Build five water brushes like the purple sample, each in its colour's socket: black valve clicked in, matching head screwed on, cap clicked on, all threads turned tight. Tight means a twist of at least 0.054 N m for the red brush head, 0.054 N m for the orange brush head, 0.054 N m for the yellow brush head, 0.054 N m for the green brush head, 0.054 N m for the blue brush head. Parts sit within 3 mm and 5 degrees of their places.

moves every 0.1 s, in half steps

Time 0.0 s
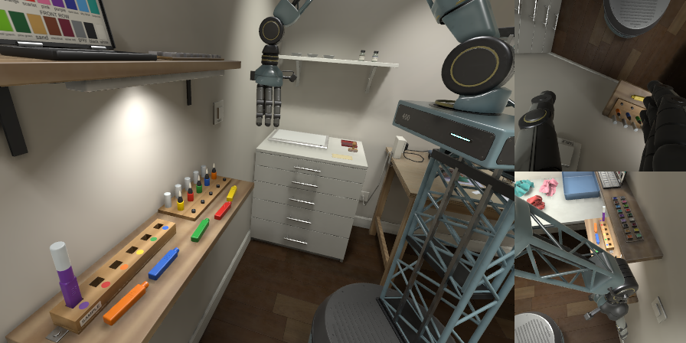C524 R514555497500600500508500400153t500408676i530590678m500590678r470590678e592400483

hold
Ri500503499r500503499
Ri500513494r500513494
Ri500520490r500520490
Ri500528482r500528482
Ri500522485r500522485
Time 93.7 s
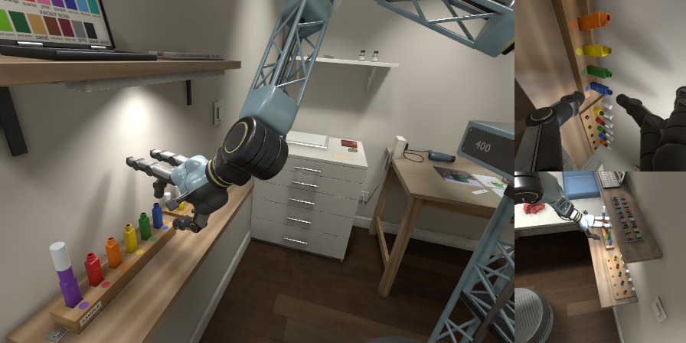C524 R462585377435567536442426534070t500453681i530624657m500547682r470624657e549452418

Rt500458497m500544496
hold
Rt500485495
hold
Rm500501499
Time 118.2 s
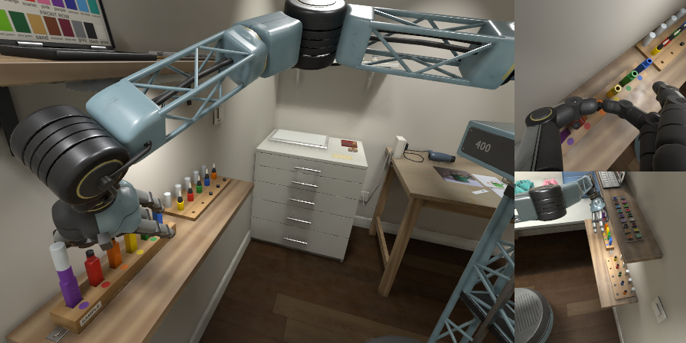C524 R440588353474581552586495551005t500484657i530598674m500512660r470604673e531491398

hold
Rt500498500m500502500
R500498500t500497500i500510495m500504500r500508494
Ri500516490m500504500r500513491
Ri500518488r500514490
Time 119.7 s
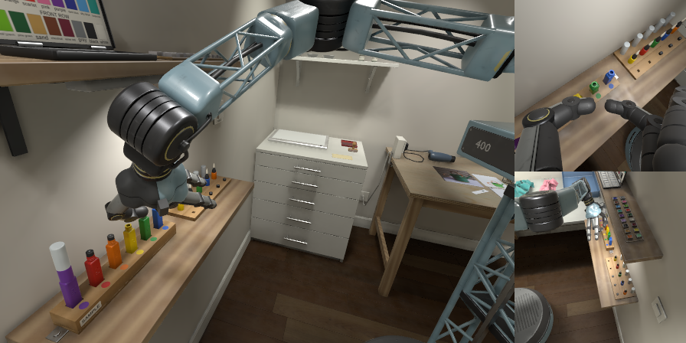C524 R455583369472582550583495555014t500480658i530623659m500517660r470624657e541482421

R565522608498494496500e561490600
R557526608498494498500e563492594
R551530610498494498500e565496588
R545532610498494498500e565498580
R537536614498494498500e565500574
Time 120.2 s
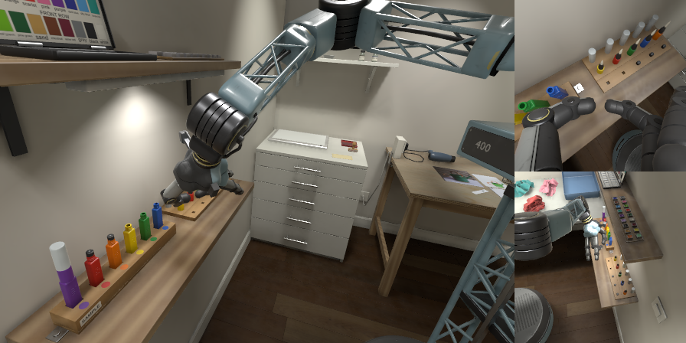C524 R469589396470583547580495560014t500480658i530623659m500517660r470624657e558480445

R529538614500494498500e564504568
R521540616500494498500e562512564
R515542614500494498500e560514558
R509540606498494500500e554512548
R503536590498494500500e544514538
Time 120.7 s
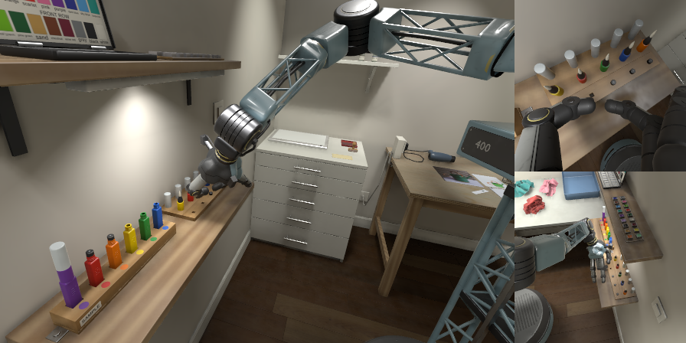C524 R475600427468584545576494565014t500480658i530623659m500517660r470624657e573482460

R498526570500494500500e532514528
R496522548
R496516524500498500500
R496508508
hold
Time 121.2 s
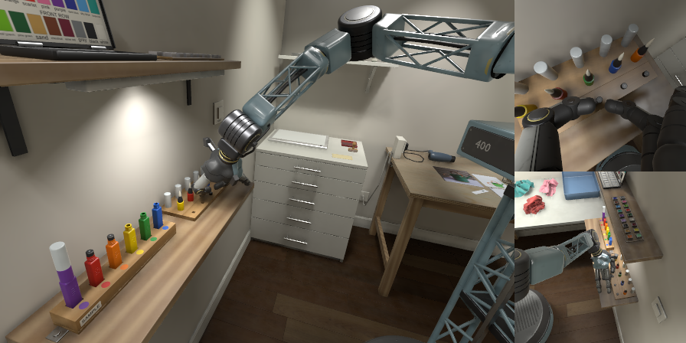C524 R474605438467584544574494567014t500480658i530623659m500517660r470624657e577485465

hold
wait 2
R498504502
R496508506
R494514508500498500500
R494514508
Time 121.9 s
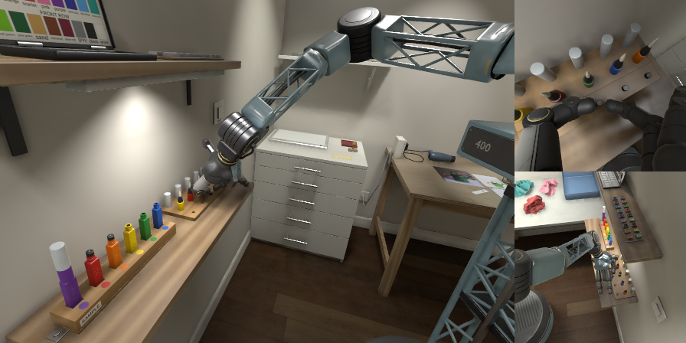C524 R473608439467584543573494568014t500480658i530623659m500517660r470624657e577486464

R496512506
R498508504
R498504502
hold
R500500500
Rt500502500i500502498m500499500
Rt500505500m500495500
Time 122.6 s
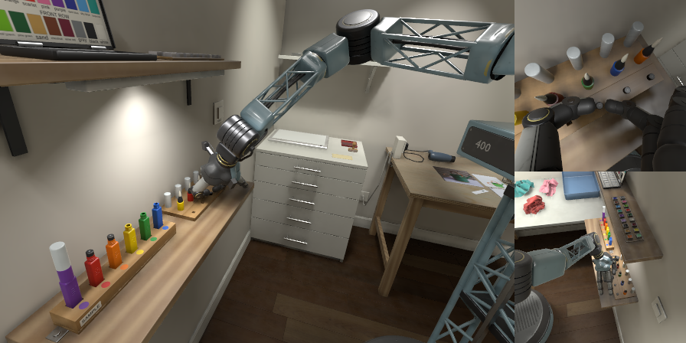C524 R473609440467584543573494568014t500480658i530623659m500517660r470624657e576487464

hold
Rt500504500i500502498m500495500
Rt500504500m500495500
Rt500499500i500502498m500499500r500500501
Ri500500499m500499499r500496503
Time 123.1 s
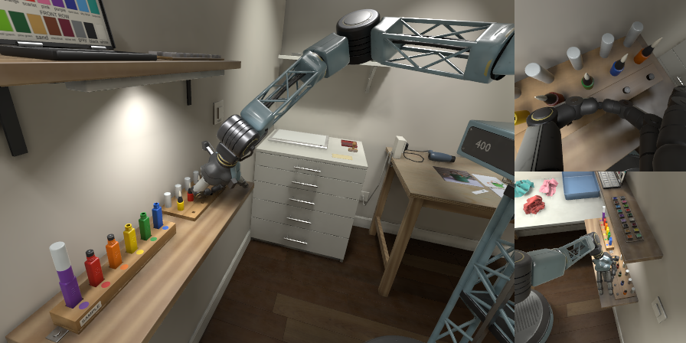C524 R473609440467584543573494568005t500485658i530622660m500513661r470624657e576487464

Rt500499499i500499500r500495505
Rt500502499i500499500m500498499r500494505
Rr500495504
Ri500503497r500497502
Rr500498502
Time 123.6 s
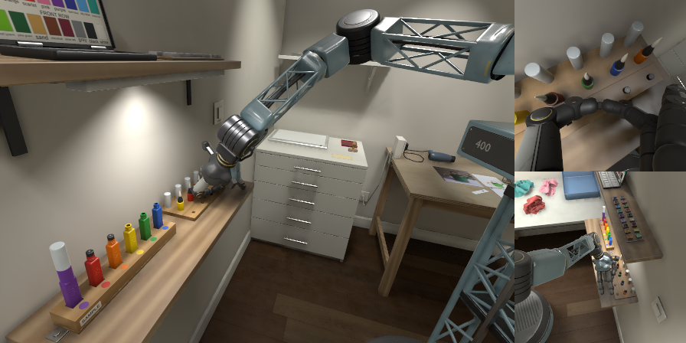C524 R473609440467584543573494568005t500484658i530615665m500512660r470617663e576487464

R500494500i500504497m500497499r500497502
R500482500i500504497r500495503
R500470484500502500500i500503498r500498501
R500464458r500497502e488482488
R497458424500502500500e474480476
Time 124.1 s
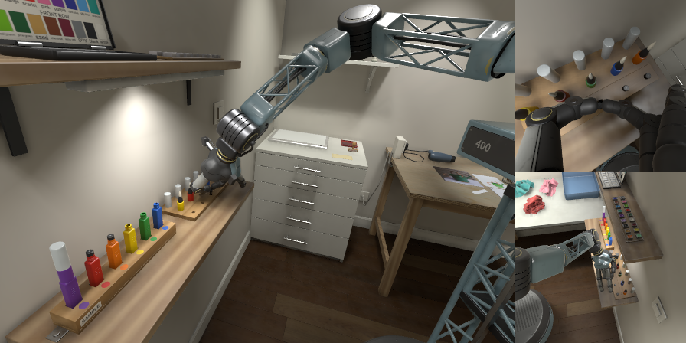C524 R473604437467584544574494567005t500484658i530617664m500512660r470613666e576484463

R489452398500504500500e458478462
R483446384e444478448
R475448378500504498500t500502499i500499501m500496498r500498501e438480440
R469452380t500503499i500498501r500497502e434488434
R463456380500504500500i500497502m500495498r500495503e435492430
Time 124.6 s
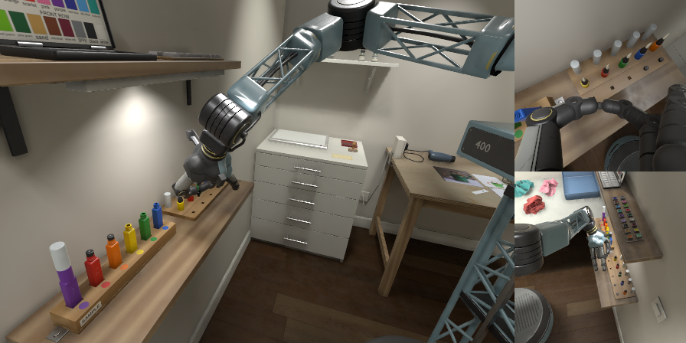C524 R468591409468584544576494565005t500484658i530616664m500512660r470610668e563479451

R457460380i500496503m500496498r500494504e433496422
R451464380500502500500t500502499i500501499m500497499r500497502e433500416
R445470382500502500500i500504497r500501499e433506410
R441476384500504500500i500505496r500503498e435514406
R441486392i500506495r500504498
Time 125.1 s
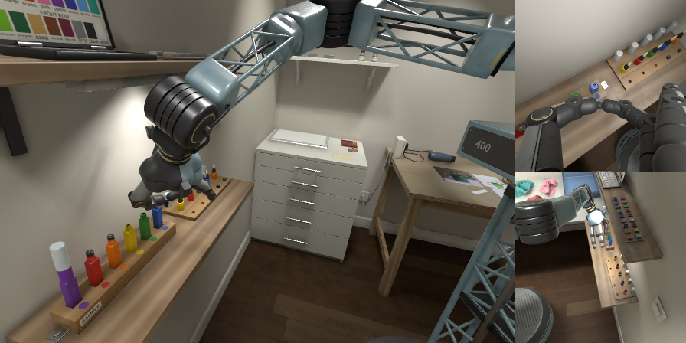C524 R456583379470584545578494563005t500484658i530611668m500512660r470607670e546480429

R445494406500502502500
R456502430
R470508456
R484510478r500501499
hold
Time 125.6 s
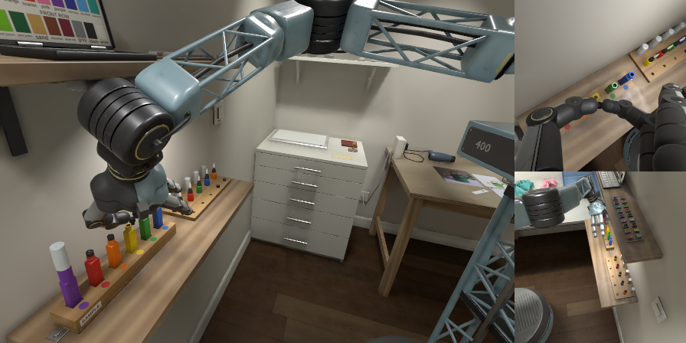C524 R446584362470584546578494562005t500484658i530610669m500512660r470610669e537484413

hold
R500500502500500500500
R500500502
hold
hold
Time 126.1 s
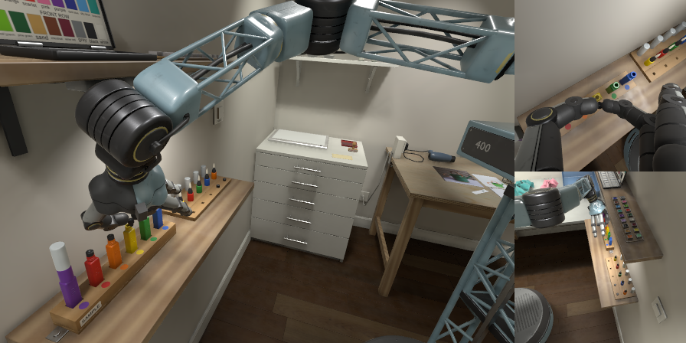C524 R446584362470584546578494562005t500484658i530610669m500512660r470611668e537484413

hold
hold
R496500504
R492500506
R488500510502500502500
R488500508
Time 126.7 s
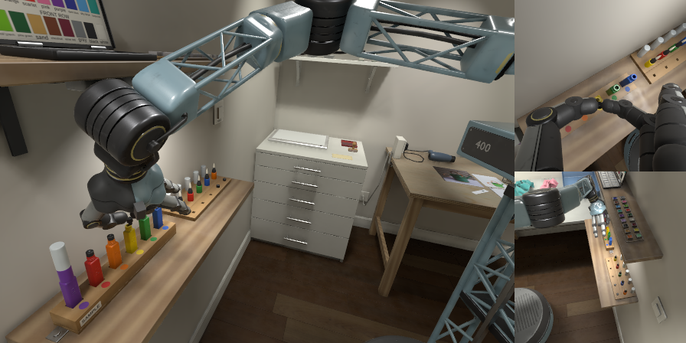C524 R445584363470584546578494562005t500484658i530610669m500512660r470611668e537484413

R490500508
R494502506
R496504504
R498506500
R500508498
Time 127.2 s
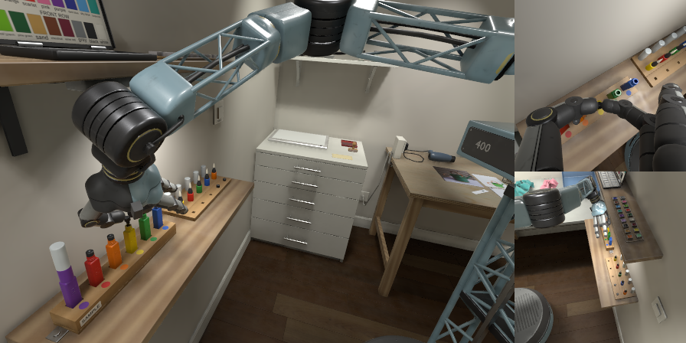C524 R443585365470583546578494562005t500484658i530610669m500512660r470611668e537485413

R502508500
R500508500
R500510500
R500512500
R500514502e500514504
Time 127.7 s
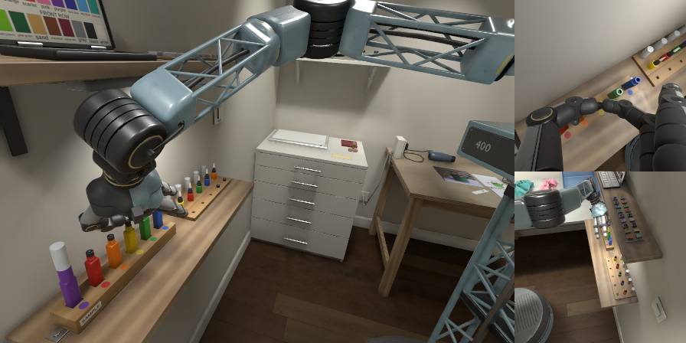C524 R443587365469583546578494562005t500484658i530610669m500512660r470611668e537486412

R502514502i500505496m500496498r500498501
R502514502t500503499i500504497r500496502
R500512502t500503498i500503498m500495498r500494503
Rt500504498i500501499r500493504
Ri500499500m500494497r500493504
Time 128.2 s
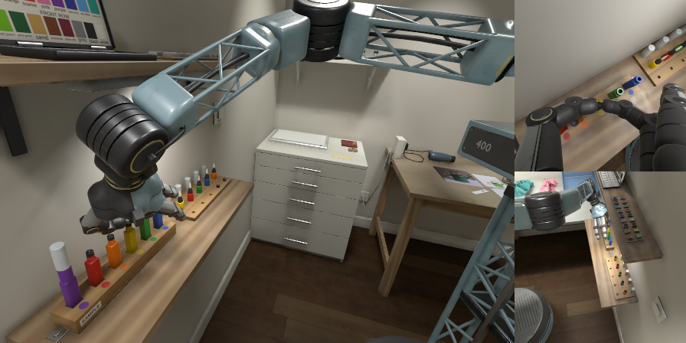C524 R443588365469583546578495562005t500484658i530611668m500512660r470606670e536487413

Ri500498501m500494498r500493504
Ri500494504r500493504
R500502500t500502499i500498501m500497499r500498501
R500496500t500500501i500501499m500499500r500504498
R500492498t500499500m500501500
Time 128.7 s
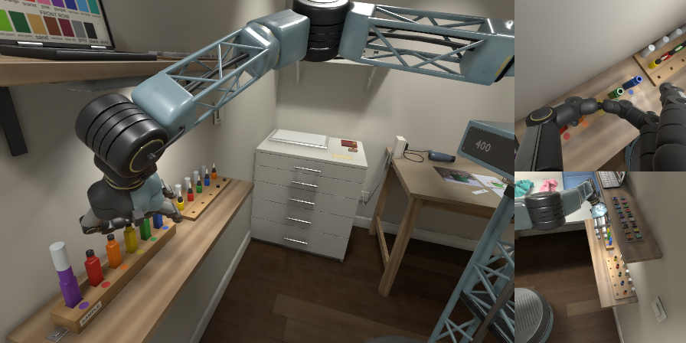C524 R443588365469583546578494562005t500484658i530607670m500512660r470599674e536487413

hold
Rt500498500m500502500
Rt500497500i500508495m500504500r500511493
Ri500511492m500504500r500516490
Ri500511491r500516489
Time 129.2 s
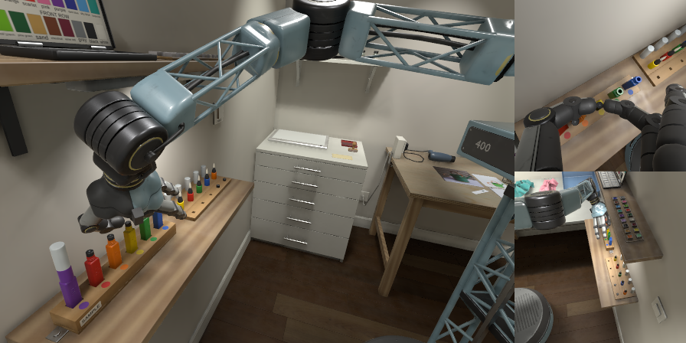C524 R443587365469583546578494562010t500482658i530614666m500515660r470607670e536487413

Rr500512491
Rr500508494
R504492498500498500500i500508493
R510476494498496498500i500509492r500502498
R522466514498490498500i500508493r500501499
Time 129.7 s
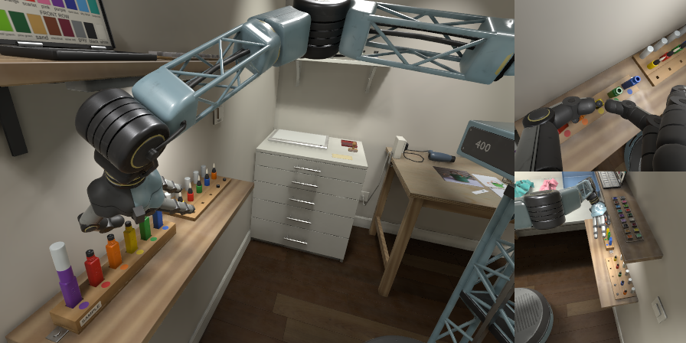C524 R444586364469583546578494563013t500481658i530622660m500517660r470623659e537485413

R536466558498480498500i500504497r500502498
R547478598498474498500e567462614
R551486618498472498500r500503497e583466627
R551500618498472498500e587472619
R549508616498472500500e591478611
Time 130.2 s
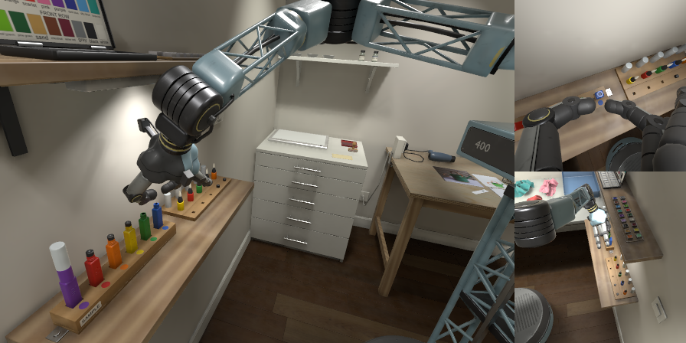C524 R453580383462584538565494576013t500481658i530625657m500517660r470622659e553476438

R549518618498474500500r500504496e593490605
R549526620498474500500r500504496e595496597
R547532616500474500500e595496587
R545536614500474500500e593504579
R543542612500476502500e593510573
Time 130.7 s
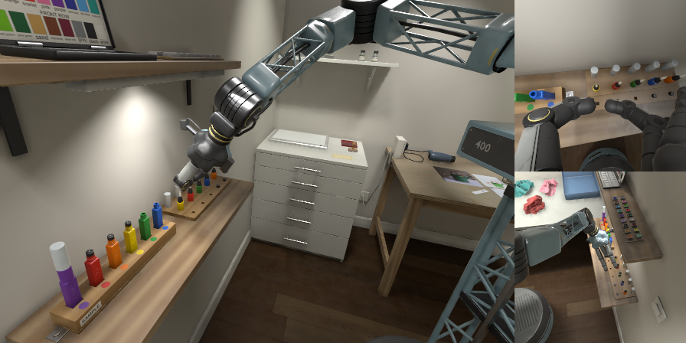C524 R466587415453584527543495590013t500481658i530625656m500517660r470622659e577474462

R541546614500476502500e594512567
R541548610500474502500e590516559
R537550610502474504500e586518553
R535550602502476504500e576518543
R529544588502478504500e562516532
